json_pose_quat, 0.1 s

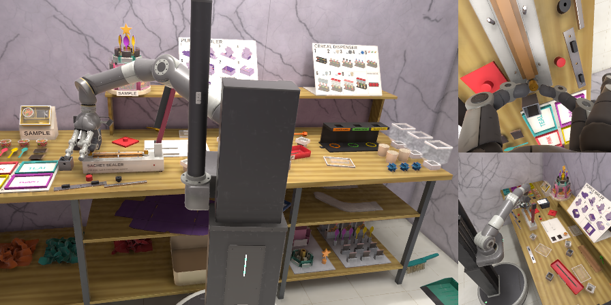R 431 617 88, -14 2 -99, -97 19 14, 17, tips 0 -21 158, 30 125 157, 0 19 160, -30 122 159. Base. Camera -1008 149 739, 91 -8 -40, -6 -100 7
{"arm": {"position": [0.431, 0.617, 0.088], "rotation": [0.046, 0.635, -0.769, -0.054], "gripper": 0.017, "thumb": [0.000, -0.021, 0.158], "index": [0.030, 0.125, 0.157], "middle": [0.000, 0.019, 0.160], "ring": [-0.030, 0.122, 0.159]}, "base": [0.000, 0.000, 0.000]}

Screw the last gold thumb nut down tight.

{"arm": {"rotation": [0.046, 0.633, -0.771, -0.054], "gripper": 0.016, "thumb": [0.000, -0.020, 0.158], "middle": [0.000, 0.018, 0.160], "ring": [-0.030, 0.125, 0.157]}}
